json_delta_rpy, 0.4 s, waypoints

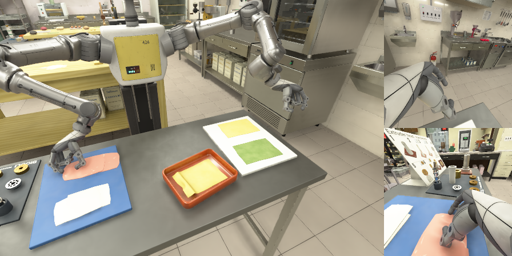R 540 -380 18, 59 -3 -81, -7 -100 -1, 20, tips 16 25 121, 17 76 123, 7 47 80, -11 44 71. L 721 497 157, 64 -5 -76, -7 -100 0, 24, tips 15 -23 122, 17 -78 123, 7 -47 80, -11 -43 71. Base. Camera 1183 -170 550, -76 33 -57, 40 91 -1

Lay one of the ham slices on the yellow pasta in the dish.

{"right": {"position": {"x": 0.8, "y": 5.5, "z": -2.7}, "rotation": {"roll": -0.6, "pitch": 0.2, "yaw": 0.0}, "grip": 0.11, "thumb": {"thumb_x": 0.8, "thumb_y": 5.5, "thumb_z": 1.0}, "index": {"index_x": 1.1, "index_y": -6.0, "index_z": 0.0}, "middle": {"middle_x": 0.0, "middle_y": 0.0, "middle_z": 0.1}, "ring": {"ring_x": 0.0, "ring_y": 0.0, "ring_z": 0.1}}, "left": {"position": {"x": 0.7, "y": -0.4, "z": 0.0}, "thumb": {"thumb_x": -0.1, "thumb_y": -0.2, "thumb_z": 0.8}, "middle": {"middle_x": 0.0, "middle_y": 0.4, "middle_z": -0.3}, "ring": {"ring_x": 0.0, "ring_y": 0.0, "ring_z": 0.1}}, "base": {"forward": -0.1, "left": -0.1, "turn_left": 0.0}}
